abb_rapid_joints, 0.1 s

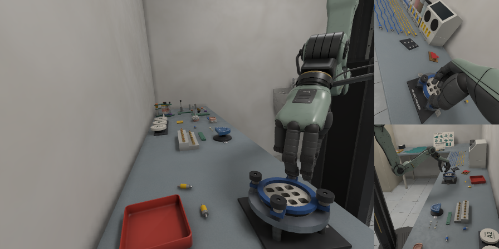R joints -19 4 109 -5 -76 8, 568 174 122, 0 0 -100, 98 19 0, 32, tips 20 31 149, 31 82 150, 8 82 150, -13 49 80. Torso joints 748. Camera 929 355 317, -44 -86 -25, -88 48 -8
MoveAbsJ [-19.4,3.6,108.5,-5.1,-75.5,8.0], vmax, fine, tool0;
g_MoveTo 32.3;
Set_thumb [19.6,30.7,148.8];
Set_index [30.6,82.0,150.1];
Set_middle [8.2,82.2,149.7];
Set_ring [-13.3,48.5,79.6];
Set_torso [748.1];

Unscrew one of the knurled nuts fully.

MoveAbsJ [-23.2,3.1,108.9,-17.3,-79.2,27.4], vmax, fine, tool0;
Set_thumb [19.3,30.2,148.8];
Set_index [30.4,82.8,150.3];
Set_middle [8.4,82.7,149.8];
Set_ring [-13.3,48.5,78.9];
